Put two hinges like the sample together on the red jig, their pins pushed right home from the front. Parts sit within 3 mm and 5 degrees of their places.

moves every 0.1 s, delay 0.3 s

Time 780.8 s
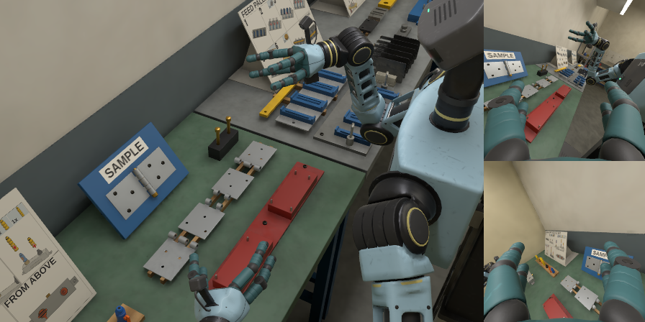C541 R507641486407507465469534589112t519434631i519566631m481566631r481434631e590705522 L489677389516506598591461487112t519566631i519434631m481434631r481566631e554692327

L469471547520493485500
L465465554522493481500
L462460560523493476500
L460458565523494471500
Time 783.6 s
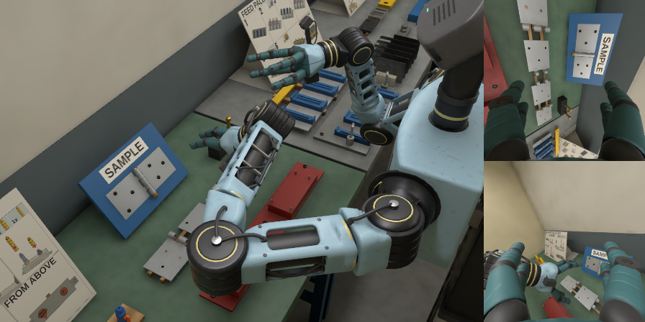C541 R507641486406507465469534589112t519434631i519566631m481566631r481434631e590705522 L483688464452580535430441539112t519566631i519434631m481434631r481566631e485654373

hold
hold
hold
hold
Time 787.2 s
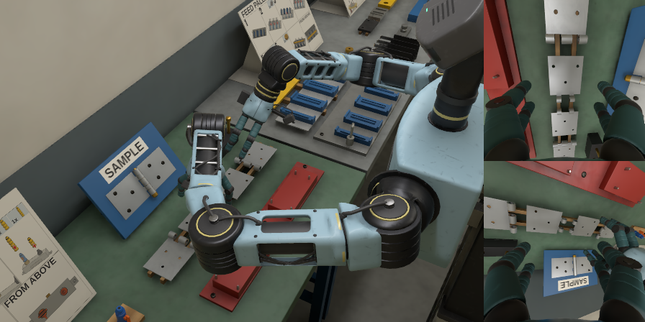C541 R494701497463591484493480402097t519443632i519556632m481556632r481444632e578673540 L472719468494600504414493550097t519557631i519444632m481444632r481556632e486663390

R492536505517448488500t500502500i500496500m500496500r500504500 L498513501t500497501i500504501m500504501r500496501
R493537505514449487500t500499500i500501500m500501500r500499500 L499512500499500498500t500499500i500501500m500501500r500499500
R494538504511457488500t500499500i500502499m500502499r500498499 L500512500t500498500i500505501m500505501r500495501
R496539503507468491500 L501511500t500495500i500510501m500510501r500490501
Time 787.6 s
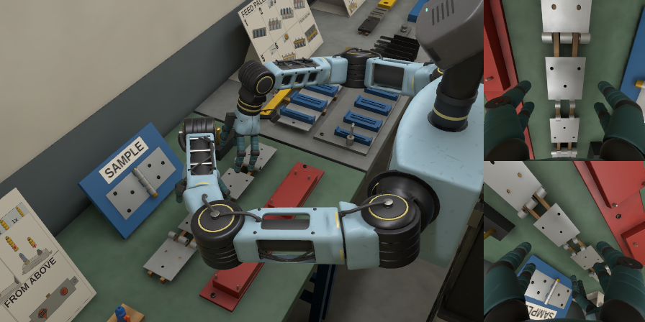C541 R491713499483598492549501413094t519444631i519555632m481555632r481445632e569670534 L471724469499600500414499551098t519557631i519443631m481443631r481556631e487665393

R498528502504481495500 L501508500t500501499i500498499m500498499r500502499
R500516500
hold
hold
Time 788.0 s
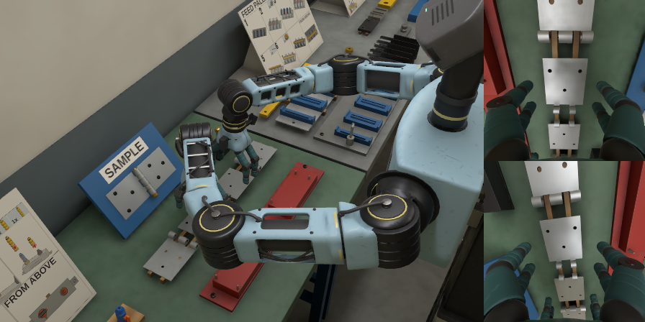C541 R490725501498600498582500442096t519444631i519556631m481556631r481444631e563671528 L470728469501600499414501551089t519554632i519448632m481448632r481551632e487667394

hold
R501499500
hold
hold
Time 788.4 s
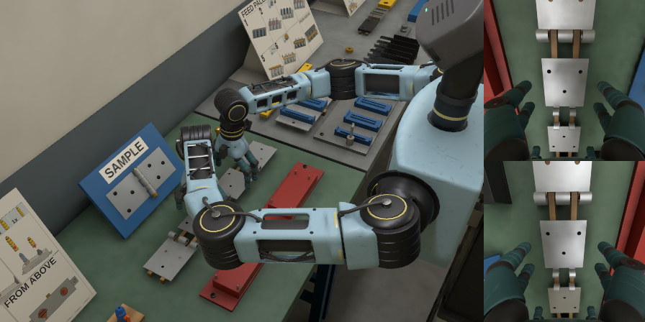C541 R489729501500600500586499449097t519444631i519556631m481556631r481444631e562672526 L470729469500600499414501551095t519556631i519444631m481444631r481555631e487667395

R502498500
hold
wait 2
R500513499500499501500t500504500i500495500m500495500r500505500 L501512499t500496500i500504500m500504500r500496500e501502502
R499525499t500502500i500495501m500495501r500505501 L501524499501500501500t500496501i500505501m500505501r500494501
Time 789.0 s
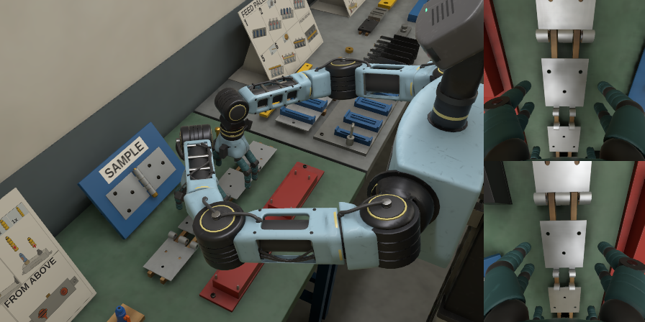C541 R489729501500600500586500449097t519444631i519556631m481556631r481444631e562672527 L470729469500600500414501551096t519556631i519444631m481444631r481556631e487667394

R500530499t500506501i500488502m500489502r500512502 L501529499t500496500i500504500m500504500r500496500
R500526499t500509500i500495500m500495500r500505500 L501525500t500496501i500505501m500506501r500494501
R501516499t500510499i500497499r500503499 L502515500t500496500i500503500m500504500r500496500
Rt500502499i500498499m500498499r500502499 L502507500t500496500i500504500m500504500r500496500
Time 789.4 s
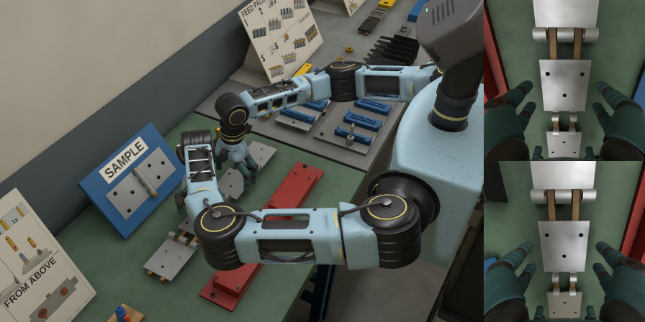C541 R489733501500600500586500450090t519446631i519553631m481553631r481447631e562673526 L470734469500600500414500551089t519552631i519447631m481447631r481552631e487668395

R502502500t500498500i500496500m500496500r500504500 Lt500497499m500503499r500496499
Rt500501500i500499500m500499500r500501500 Lt500496500i500503500m500504500r500496500
Rt500507500i500493500m500494500r500507500 Lt500496500i500504500m500504500r500501500
Rt500512500i500486500m500487500r500514500 Lt500499500m500500499
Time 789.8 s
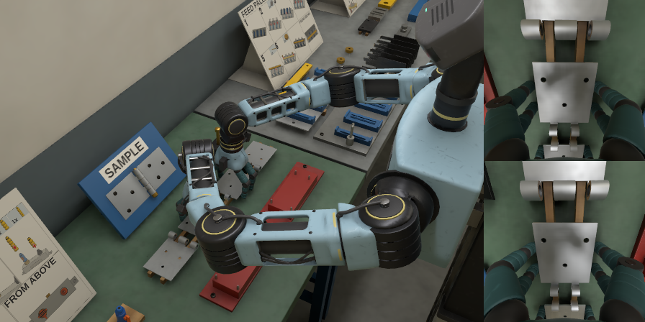C541 R489739500499600500586500450078t519453631i519548631m481548631r481453631e562676524 L470739469500600500414500551080t519548631i519451632m481452631r481547631e488671395

Rt500513500i500481500m500482500r500519500 Lt500497500m500505500r500494500
Ri500482500r500516500 Lt500493500i500510500m500512500r500487500
Rt500509500i500485500m500486500r500513500 Lt500488500i500517500m500519500r500481499
R501497499t500508500i500488500m500488500r500511500 Li500517499r500482499
R501488499t500507500i500489500m500489500r500510500 L501494499i500515500m500516500r500484500
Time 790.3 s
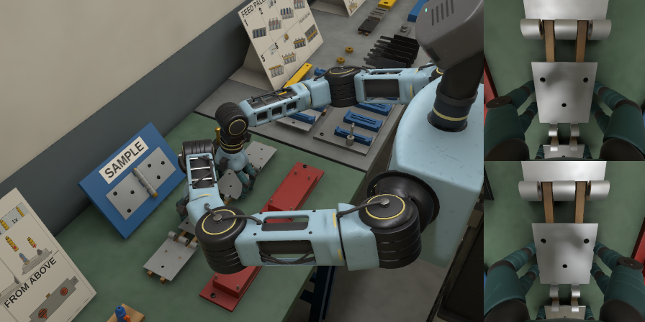C541 R489739501499600500586500450073t519456631i519545631m481545631r481456631e562676525 L470739469500600500414500551076t519545631i519454631m481454631r481546631e488671395

R502477499500501500500m500490500 L501487499t500491500i500513500m500514500r500486500
R504464498500506500500i500489500r500510500 L501479499t500493500i500511500m500512500r500488500
R507457497500514500500e500482509 L502473499i500510500r500489500
R513462494500529500500m500489500 L503468498m500511500
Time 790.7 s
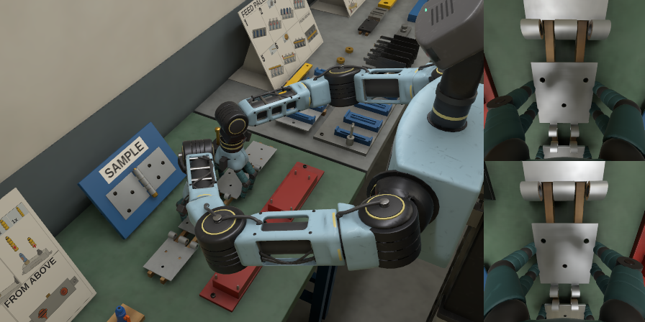C541 R489736500499600500586500449074t519456631i519546631m481545631r481456631e562675525 L470738469500600500414500551073t519544631i519455631m481455631r481544631e488670395

R519473491500543500500 L504467495
R523485489500553499500 L508470486i500510500
R524492488500557499500 L512477476
R524496488499558499500 L515485467
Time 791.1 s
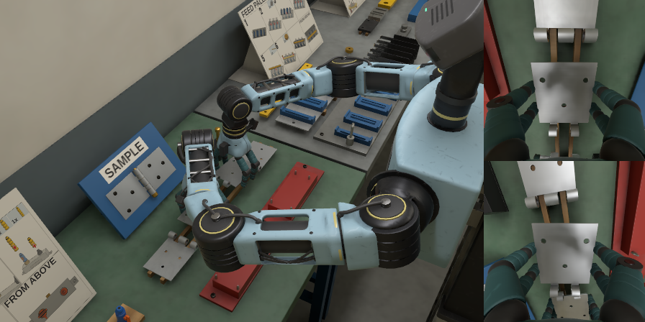C541 R491725499499600500574501433074t519456631i519546631m481546631r481456631e563671528 L471730468499600501414499551073t519544631i519455631m481455631r481544631e487668394

R524497487499558500500 L518492462
R524499488499558500500 L519497460e501496462
R524499488500558500500 L520498459
R524499488499558499500 L520499459
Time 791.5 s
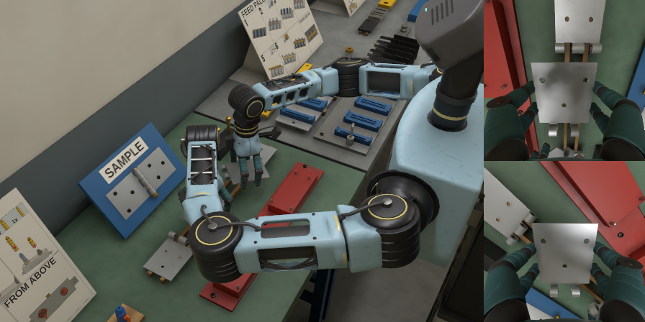C541 R499723495499600500519500402074t519456631i519546631m481546631r481456631e566673531 L474723461499600501414499551074t519544631i519455631m481455631r481544631e486665386

R524499488499558499500 L520499459
R524499488499558500500e509512501 L520500459
R524500488500558500500e508503505 L520500459
R524499489500558500500e507501505 L520500461
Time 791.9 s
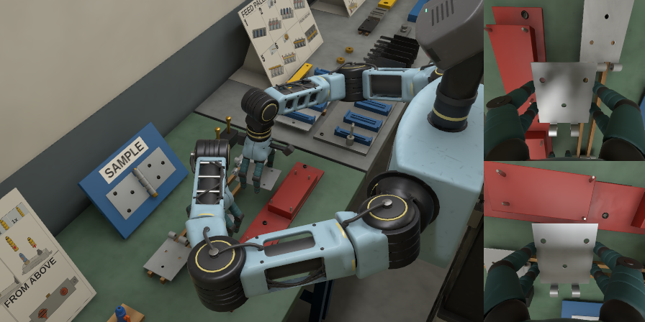C541 R507722491499600500446499416074t519456631i519546631m481546631r481456631e571680532 L481723445499600501414498551074t519544631i519455631m481455631r481544631e487663369

R524500488499558500500e506497507 L519500463
R524500489499558500500e507500505 L517502467
R524501489499558500500e506496507 L514504472
R524503489499556499500e506501504 L510507480
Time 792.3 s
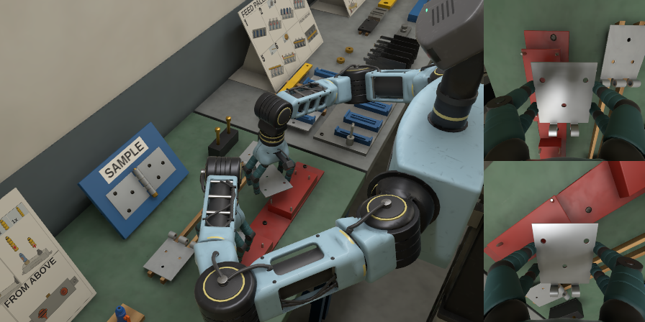C541 R514722487499600500408499461074t519456631i519546631m481546631r481456631e574681533 L486723434499600501414499551074t519544631i519455631m481455631r481544631e490662358

R522507490499552499500e507506502 L507509487
R516511493499537500500 L504511494
R509514496500521500500 L503511498
R504511499
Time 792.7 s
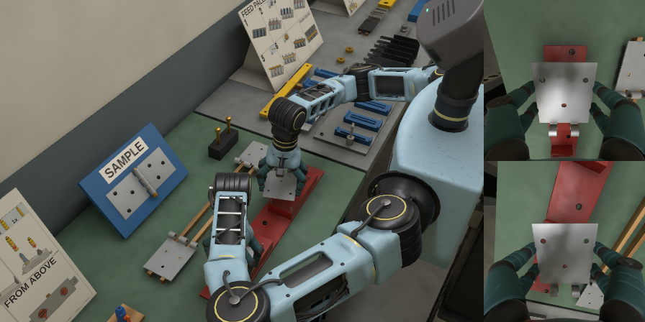C541 R522724483499600500406499533074t519456631i519546631m481546631r481456631e577681536 L490725424499600501414499551074t519544631i519455631m481455631r481544631e495661348

L502503500
L501500500
R502500500
hold
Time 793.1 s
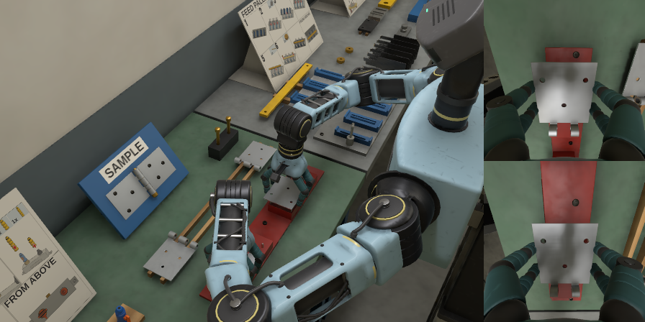C541 R524728482499600500413499550074t519456631i519546631m481546631r481456631e578683535 L490728424500600500414500551074t519544631i519455631m481455631r481544631e495662348

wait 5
R502504501 L501503500
R502508501500500499500 L501508500500501500500
R502510501 L501510500
R501509500 L501509500
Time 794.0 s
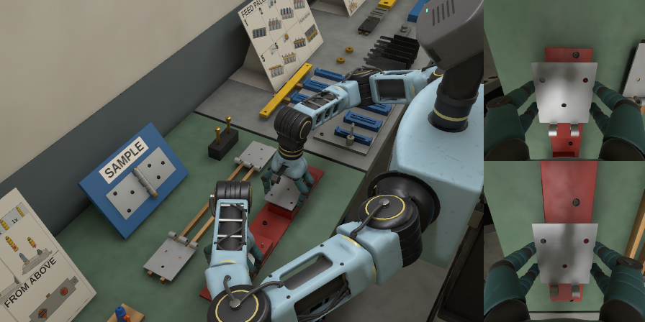C541 R524728482499600500413499550074t519456631i519546631m481546631r481456631e578684535 L490728424500600500414500551074t519544631i519455631m481455631r481544631e495662348

R502508499 L501508500
R502508499 L501508500
R502507500 L501507500
R501507501 L501507500
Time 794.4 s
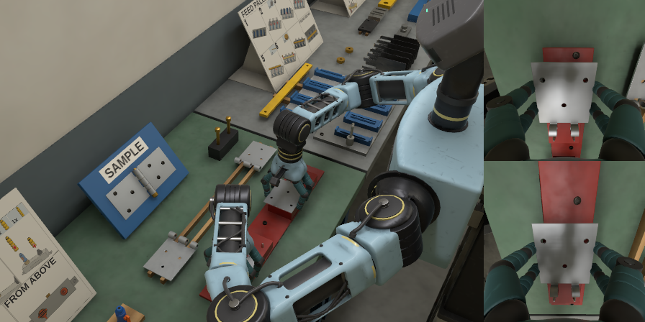C541 R524732482501600500413500550074t519456631i519546631m481546631r481456631e579685535 L490732424500600500414500551074t519544631i519455631m481455631r481544631e495664348

hold
R501502500
hold
hold
